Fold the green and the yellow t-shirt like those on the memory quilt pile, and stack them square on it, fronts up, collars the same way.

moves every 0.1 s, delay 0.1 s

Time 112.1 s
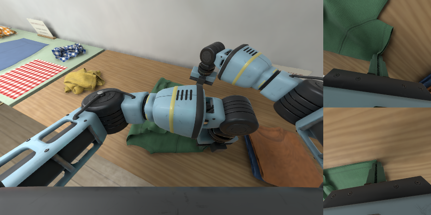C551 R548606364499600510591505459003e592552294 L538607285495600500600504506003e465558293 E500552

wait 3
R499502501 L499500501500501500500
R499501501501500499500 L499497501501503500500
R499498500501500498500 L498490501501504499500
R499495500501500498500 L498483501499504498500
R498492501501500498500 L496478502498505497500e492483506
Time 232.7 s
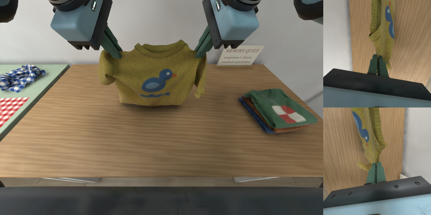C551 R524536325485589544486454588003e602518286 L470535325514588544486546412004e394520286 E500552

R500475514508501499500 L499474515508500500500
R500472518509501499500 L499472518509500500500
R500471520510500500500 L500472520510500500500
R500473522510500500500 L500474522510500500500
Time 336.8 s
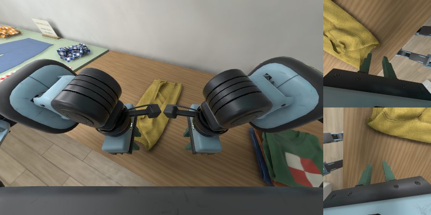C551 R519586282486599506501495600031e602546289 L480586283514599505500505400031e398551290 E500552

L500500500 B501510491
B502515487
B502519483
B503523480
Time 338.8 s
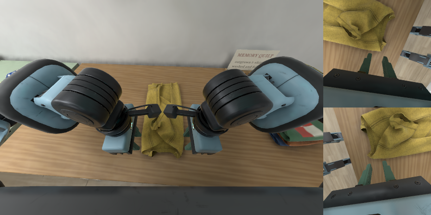C551 R519586282486599506501495600031e603546289 L480586283514599505500505400031e399551291 E500552

B501509492
B501504496
hold
hold
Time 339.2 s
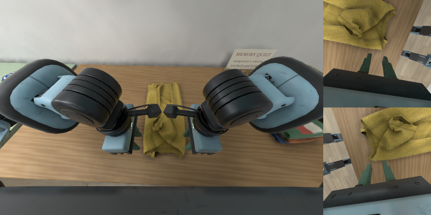C551 R519586282486599506501495600031e602546289 L480586283514599505500505400031e398551291 E500552

hold
hold
R498502499 L501502499
R497505498 L502505499
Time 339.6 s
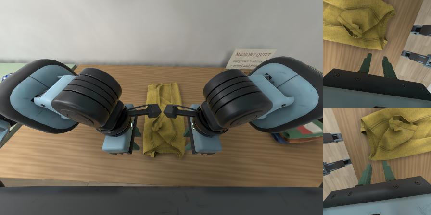C551 R519586282486599506501494600031e602546289 L480586283514599505500505400031e398551291 E500552

R495509496500501500500 L504510498500501500500
R494513495500502500503 L505513498500502500500
R494515496500502500500 L505515497500502500500
R496516496500502500500 L505516498500502500500
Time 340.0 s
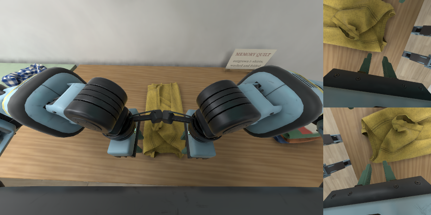C551 R517592280487599506503495600034e600549290 L482592282514599505498505400031e400554291 E500552

R497516497500502500500 L505516498500502500500
R498516497 L504516498500502500500
R500516498 L503517498
R502516499 L503517499
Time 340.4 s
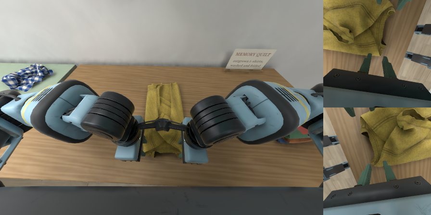C551 R516599279487599506505495600034e599554290 L484599281514599504495505400031e402559290 E500552

R505516499 L502515500
R507514499 L500513500
R506510499 L499509500
R504505500 L499506500
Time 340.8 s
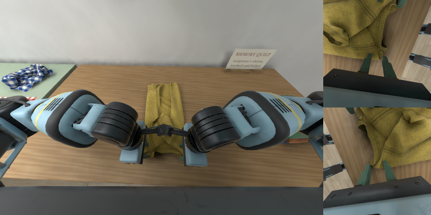C551 R518605278487599506505495600034e602557288 L484605281514599505495505400031e401562289 E500552

R502502500500501500500 L500503500
R501501500
L500500500500500500497
L500500500500500500508
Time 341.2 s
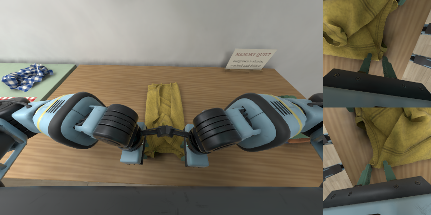C551 R519605279487599506506495600034e602558287 L484606281514599505495505400028e401563289 E500552

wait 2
R500501500
R500502500 L500501500
R500503500 L501502500
R500503500 L501502500
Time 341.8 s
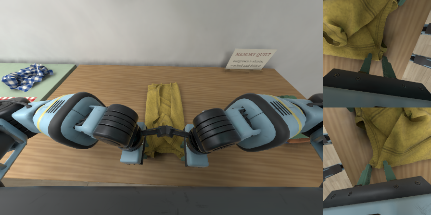C551 R519606279487599506506495600034e602558287 L484606281514599505495505400029e401563289 E500552

R500503500 L500502500
L500502501
R500502500 L500502501
L500502500
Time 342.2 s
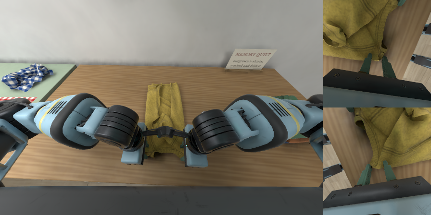C551 R519607279487599506506495600034e603558287 L484607281514599505495505400029e401563289 E500552

R500502500
L500501500
R500503501499499500494 L501502501500499500496
hold
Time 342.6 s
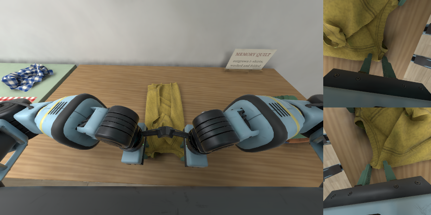C551 R519607279487599506505494600034e602559287 L484607281514599505495505400029e401564289 E500552

R500502502500500500490 L500502501499500500497
R500502503500500500490 L500502502
R500502503500500500490 L500502502500500500496
R500503502499500500497 L500502502500500500500
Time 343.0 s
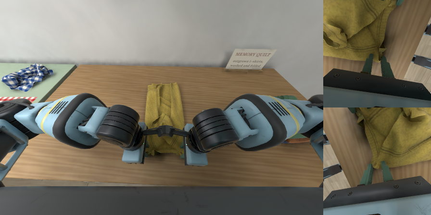C551 R519607280486599506505494600024e603558287 L485607282514599505496505400020e401564289 E500552

R500502503499500500490 L500502502499500500497
R500502503500500500494
R500503502500500500497 L500502502500500500496
R500503502 L500503503
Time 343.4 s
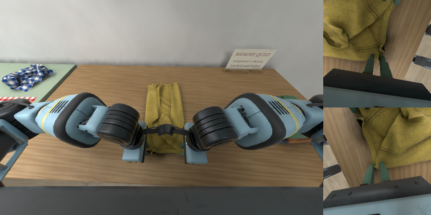C551 R519607281486599506505494600015e603558287 L485607282514599505496505400014e401564289 E500552

R500503503499500500495 L500502503500500500496
R500502503 L500502503
R500502503500500500494 L500503503499500500495
R501503504500500500494 L500502504500500500495
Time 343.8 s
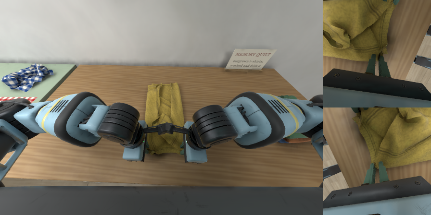C551 R519606282486599506505495600006e603558287 L485607283514599504496505400005e401563289 E500552

R501503504 L500502503500500500500
hold
R500502502
R500502502500500499490
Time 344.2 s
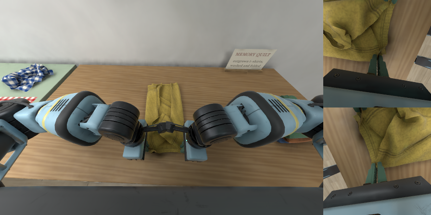C551 R519606282485599506505495600005e604558287 L485607284514599505496505400004e401563289 E500552

hold
hold
hold
R500500501 L500499502
R500496501499501500500 L500496502499501500500
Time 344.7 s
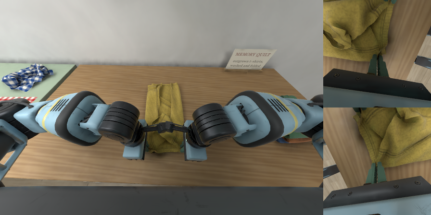C551 R519606282486599506505495600004e603558287 L485607284514599505496505400004e401563289 E500552

R500489502498501501500 L500490502498501499500
R500484504498500502500 L500484503498500498500
R500482505498499502500 L500481505498499498500
R500481507498499502500 L501481507497500499500
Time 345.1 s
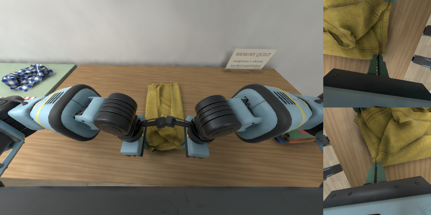C551 R519601283484599503505497600004e604556287 L485602285516599502495503400004e400561289 E500552

R500482509498499502500 L501482509497500499500
R500483511497499502500 L500482510497500498500
R500483513497500502500 L499483512498500498500
R500483514498500502500 L500483514498500498500
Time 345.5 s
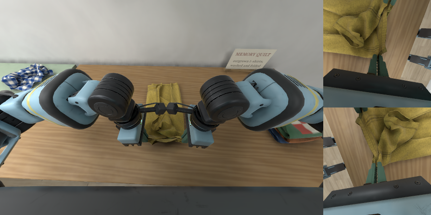C551 R519592288481598499504502600004e606551287 L485593290519598498496498400004e400557290 E500552

R500484516498499502500 L500484515497500499500
R500485518498499502500 L500485517497500499500
R500486520498500501500 L501486519498500499500
R500487521498500501500 L501487520498499498500
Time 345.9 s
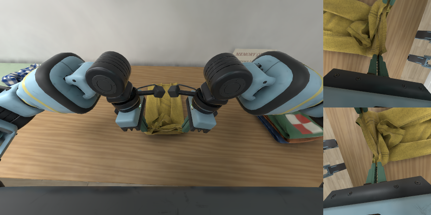C551 R519586296479598496503505600004e606549287 L485586297521598494496495400004e400553291 E500552

R500488522497499501500 L500488521498499498500
R501489523497499501500 L500489523498500499500
R501490524498499501500e496493503 L501489524498500499500
R500491525498500501500e494493504 L501491524498500499500
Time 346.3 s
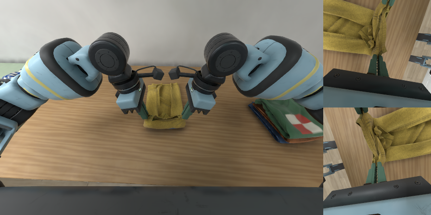C551 R519581306477597491502509600004e604546288 L485581307523597491496491400004e402551292 E500552

R500492526498500501500e491495505 L500492524498500500500
R500494525498499501500e491497505 L500494524498500500500
R501496519 L500496520
R500498512499500500500 L500498512499500500500
